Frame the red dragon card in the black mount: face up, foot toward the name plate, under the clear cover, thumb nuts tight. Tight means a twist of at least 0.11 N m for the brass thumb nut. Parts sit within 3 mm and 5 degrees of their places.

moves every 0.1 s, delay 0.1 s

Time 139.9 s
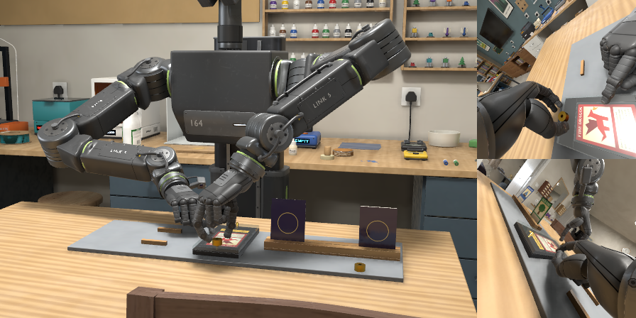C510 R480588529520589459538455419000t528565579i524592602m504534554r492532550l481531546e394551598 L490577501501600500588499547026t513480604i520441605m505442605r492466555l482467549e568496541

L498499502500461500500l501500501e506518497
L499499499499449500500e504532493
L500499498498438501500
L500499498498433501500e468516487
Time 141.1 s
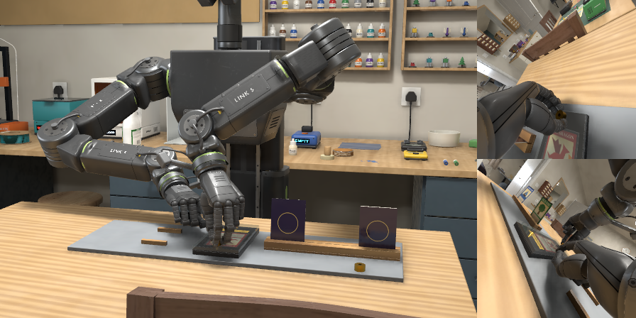C510 R480588529520589459538455419000t528565579i524592602m504534554r492532550l481531546e394551598 L490579501500600500453500588014t513474605i520449605m505448605r492466555l482467550e543496536

L500500501500510500500t500494498i499503499m500502498
L500500500500532500500t501488496i499507498m500506497r500500498l500500498e522494503
L500500501501553500500e545504504
L500500502501564500500t501488496i499506498r500500497e563521506
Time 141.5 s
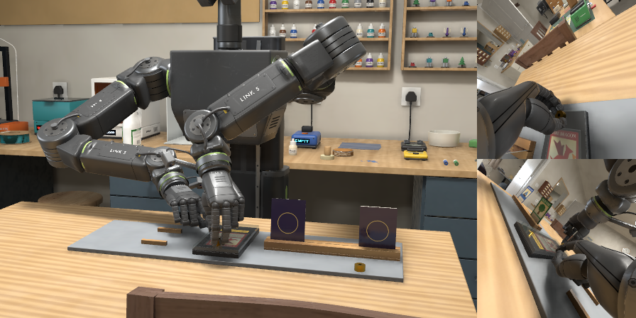C510 R480588529520589459538455419000t528565579i524592602m504534554r492532550l481531546e394551598 L490579501500600500473500596010t513473604i520450605m505449605r492466555l482467549e546496536

L501499501500567500500t501486495i498506498m499507497l500500498e566530509
L502500500500566501500t501485494i498507497m499508496r500500498
L501500500500563501500t501484494i498508497m499509496r500500498l501500498e538513511
L501500500500556501500t500485494r500500498l501499498
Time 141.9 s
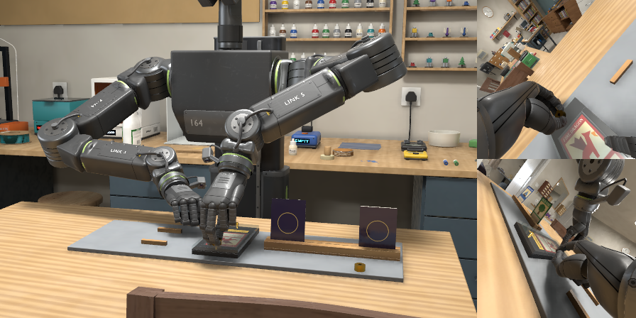C510 R480588529520589459538455419000t528565579i524592602m504534554r492532550l481531546e394551599 L490579501502600501552498585009t514471604i520450605m505449605r492466552l482467547e566502539

L501499500499550501500r500500498e512507504
L500499499499547501500e508520501
L500499499500549501500t499486495r500500498l500500498
L501499499501552501500
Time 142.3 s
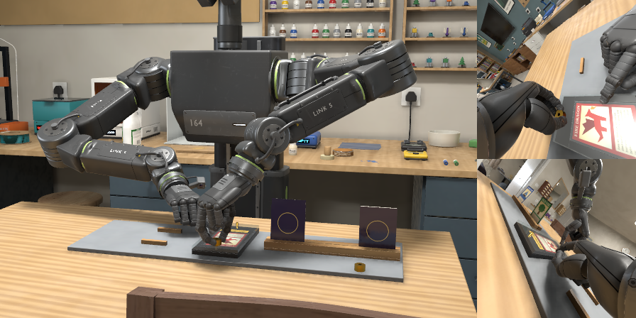C510 R480588530520589459538455419000t528565579i524592602m504534554r492532550l481531546e394551598 L490579501502600500592498538009t514471604i519450605m504450604r492466550l483466545e572506540

L500499500501558502500
Ri499485504 L500499500501563502500
L499500501502566502500t498486495i499509497m501507497r500499499l500499499e452521486
L499500501502566501500t498488495i499508497m500506497e440506486
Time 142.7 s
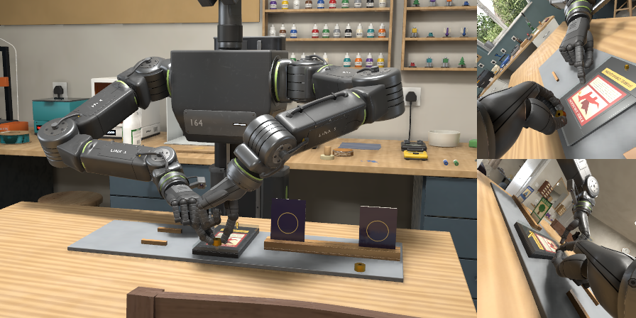C510 R480588529519589459538455419000t528565579i524592602m504534554r492532550l481531546e394551598 L491579501501600499595498468009t514471604i519449605m504449605r492466548l482466544e568518538

L499498501501549501500t499495498i500503499m500503499e449496489
L499497501500527500500t501500500i500499500m499500500r500501501l500501501
Ri498485504 Lt501501500i500498500m500499500r500501501
Lt500501500i499498500m500498500
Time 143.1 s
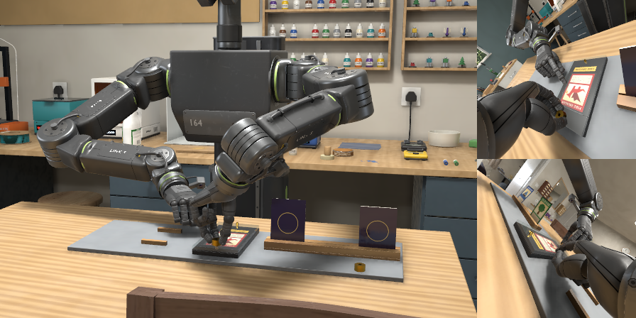C510 R480588529520589459538455419000t528565579i525592602m504534554r492532550l481531546e394551598 L490579501500600500565500424012t515473604i520449605m504449605r492466548l482466543e552519534

Lt500501500i499497500m500497500
Lt500504500i500495500m500495500
Lt499506500i500495500m501495500r500500503l500500501
Li501496500m501496500l500501504
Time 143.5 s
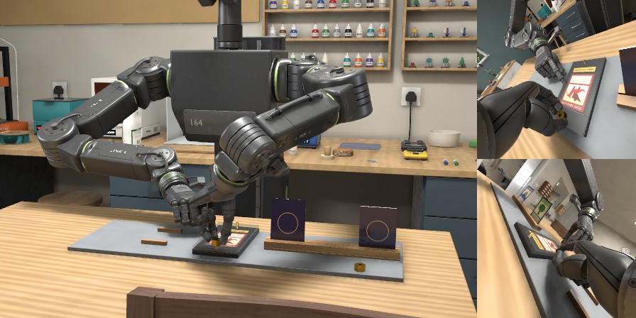C510 R480588530520589459538455419000t528565579i524592602m504534554r492532550l481531546e394551599 L490579501500600500565499424018t514476604i519445605m504445605r492466549l482466544e551518534

L500499501500498500500t499503500r500501503
L500498501500481500500r499500504
L500497500500459500500e538490507
L501495501500442500500l500500501
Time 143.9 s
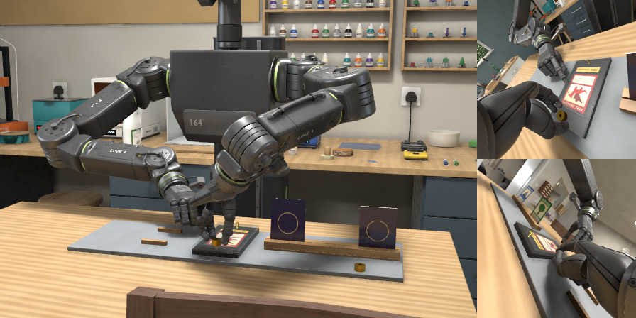C510 R480588529520589459538455419000t528565579i524592602m504534554r492532550l481531546e394551599 L490578501501600500574499433025t513480604i520442605m505442605r492467553l482467548e553518534

L501494501500435501500t499500500l500500501e547474514
L500495501499436501500r500499501l501500501
L499497501499441502500l501500501
L498498501499448502500
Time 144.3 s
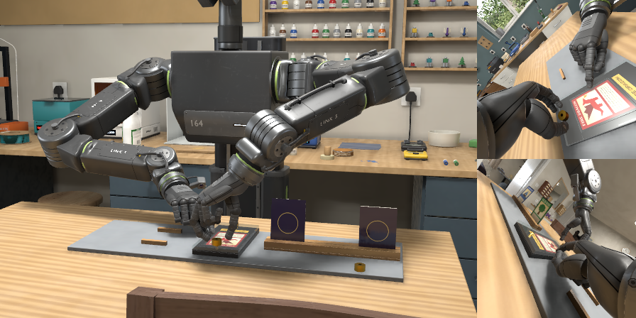C510 R480588530520589459538455419000t528565579i524592602m504534554r492532550l481531546e394551598 L491577500503600500600497503025t513480604i520442605m505442605r491466555l482467549e569509539

L499498502499456502500l500500501
L500498502500462501500e480458503
L500499503500466501500e492484501
L499500502500463501500e506514498
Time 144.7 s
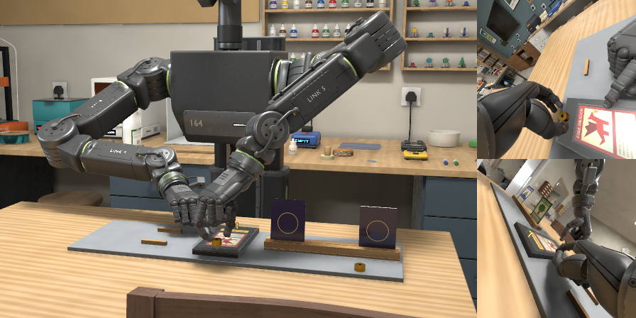C510 R480588530520589459538455419000t528565579i524592602m504534554r492532550l481531546e394551598 L490577501501600500584499555025t513480604i520442605m505442605r491466555l482467550e566493541

L499499500499452500500e507532494
L500499498499441500500
L500499498498434501500
L499501499498432500500e455504487
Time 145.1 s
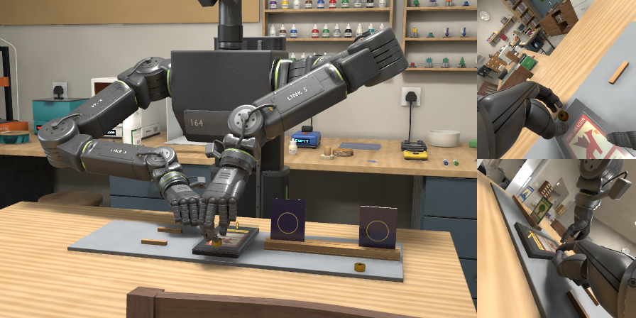C510 R480588529519589459538455419000t528565579i524592602m504534554r492532550l481531546e394551598 L491577501501600502538498593025t513480604i520442605m505442605r491466555l482467550e567500539

L499503501499432500500e439492489
L499504501499439499500t500497500i500503500m501503500e435482494
L499503501499460499500t500492500i500504500e451483499
L500503501t500491500m500504500
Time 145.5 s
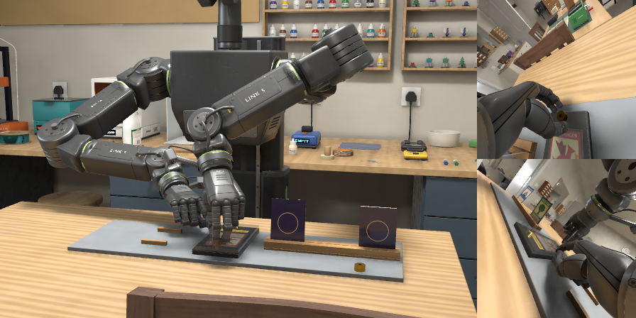C510 R480588529520589459538455419000t528565579i524592602m504534554r492532550l481531546e394551598 L490578501499600500461499592023t513479604i520443605m505443605r491466555l482467550e549499536

Ri498486503 Lt500497500i500504500m500504500
Lt500497500i500504500m500504500
Lt500502500i500504500m500504500
L500500500500507499500t500497499i499500500m500501500
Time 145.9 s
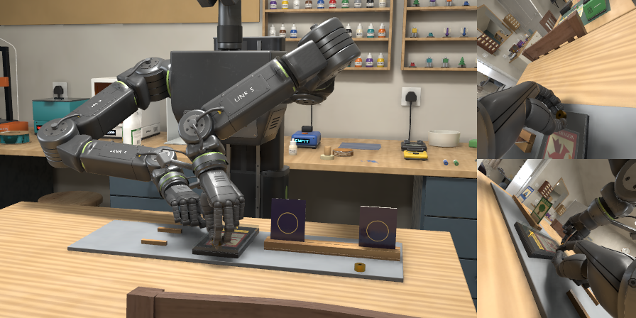C510 R480588529520589459538455419000t528565579i524592602m504534554r492532550l481531546e394551598 L490579501500600500453500588014t513474604i520448605m505448605r491466555l482467550e543496536

L500500500500527499500t501490497i499502499m500503499r500500498l500500498
L500500501501549500500t501483495i499505498m499505498l501500498e545505503
Ri498485504 L501500502501562500500t501483495i499506498m499506497r500500497e564522505
L502500501500567501500t500483494i499506498m500507497l501499498e567527509
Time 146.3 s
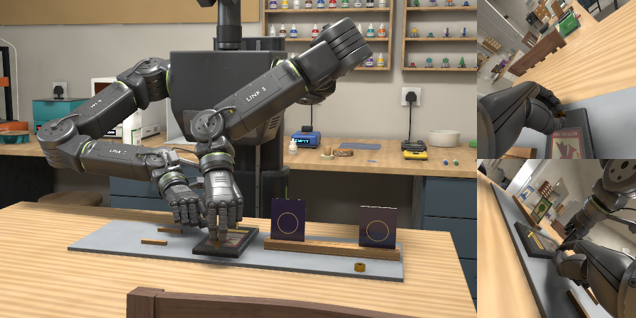C510 R480588530520589459538455419000t528565579i524592602m504534554r492532550l481531546e394551598 L490579501501600501489499599010t514472604i520449605m505448605r491466554l482467548e549496536

L502500500500568501500t500485494i499506498m500508496r500500498e557523512
L502500500500566501500t499486494r500500498l500500498
L501500499500559501500r500500498l500500498
L501499499499551502500r500500498e511503504
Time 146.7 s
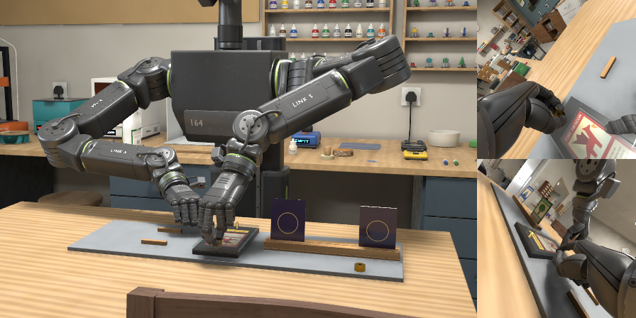C510 R480588530519589459538455419000t528565579i524592602m504534554r492532550l481531546e394551598 L490579502502600502565498576009t515470603i520450604m505448605r492466551l482467546e569503539

L500499498499547502500e509521501
L500499498500547501500t498487495r500500498l500499498e509540500
Ri499485504 L500499498500550501500
L500499499501555502500
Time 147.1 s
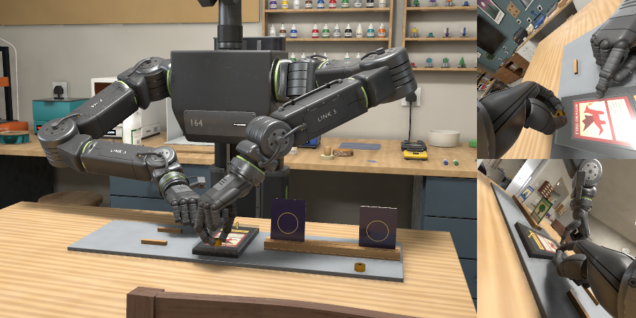C510 R480588530519589459538455419000t528565579i524592602m504534554r492532550l481531546e394551598 L491579501502600500597498526009t515471603i520450604m505448604r492466549l482466544e573509540

L499499499501561502500t497486495r500499499l500499499
L499499500501566502500
L499500501501568501500t496487495e440507484
L498499501501554501500t498494498i499503499m500504499e443491487
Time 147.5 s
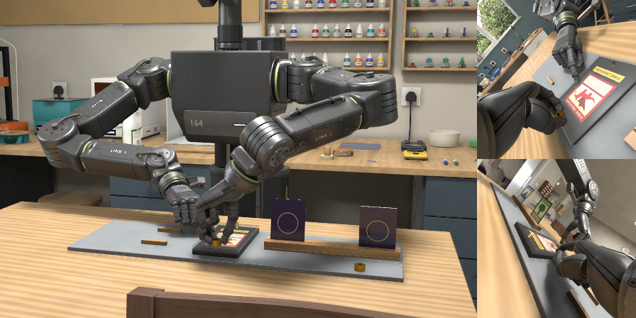C510 R480588529519589459538455419000t528565579i524592602m504534554r492532550l481531546e394551598 L491579501501600499588499453009t515470604i520450604m504448604r492465548l482465543e565521537

L498497501501531501500t501500500i500499500m500501500r500501500l500501500
Lt501501500i500498500m500499500
Ri499486504 L499497501t501501500i500498500m500498500
Lt500501500i500497500m500497500
